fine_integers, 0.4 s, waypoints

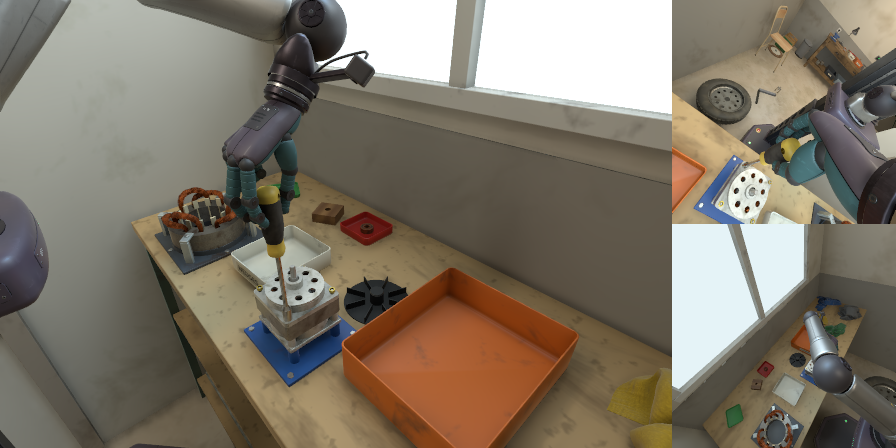R 418 -248 1122, 0 0 -100, -100 -9 0, 24, tips 14 26 124, 24 66 126, 5 66 125, -10 44 56, -22 42 51. Base. Camera 221 -652 1360, 51 69 -51, 78 -62 -5
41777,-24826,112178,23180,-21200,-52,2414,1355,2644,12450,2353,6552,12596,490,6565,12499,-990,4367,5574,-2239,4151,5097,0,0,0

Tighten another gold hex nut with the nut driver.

41765,-24851,112223,23144,-21246,-78,4078,1363,1512,12384,2284,7654,12522,485,7695,12487,-990,4267,5774,-2209,4145,5114,-2,4,-1
